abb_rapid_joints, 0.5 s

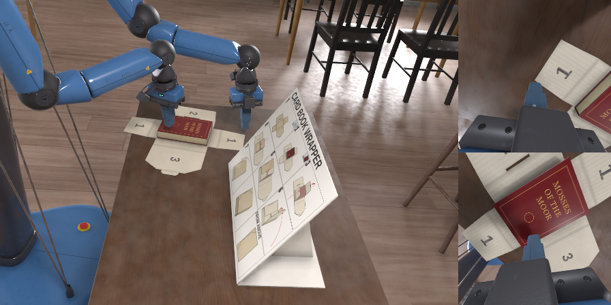R joints -40 10 94 1 -96 -29, 424 74 62, 10 11 -99, 93 -36 6, 0. L joints -6 35 52 1 -81 -67, 651 155 39, 10 -3 -99, -95 -30 -8, 0. Torso joints 727. Base. Camera 631 -1012 749, -1 82 -58, 99 9 11
T_ROB_R: MoveAbsJ [-39.6,10.1,94.1,0.9,-95.8,-29.3], vmax, fine, tool0;
T_ROB_R: g_MoveTo 0.0;
T_ROB_L: MoveAbsJ [-5.7,34.7,52.4,1.0,-81.3,-66.8], vmax, fine, tool0;
T_ROB_L: g_MoveTo 0.0;
Set_torso [727.4];
Set_base [0.0,0.0,0.0];

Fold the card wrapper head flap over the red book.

T_ROB_R: MoveAbsJ [-43.3,9.3,91.8,-2.1,-90.7,-45.4], vmax, fine, tool0;
T_ROB_L: MoveAbsJ [-8.8,39.5,39.3,-1.0,-69.0,-83.3], vmax, fine, tool0;
T_ROB_L: g_MoveTo 0.2;
Set_base [0.1,0.0,0.0];
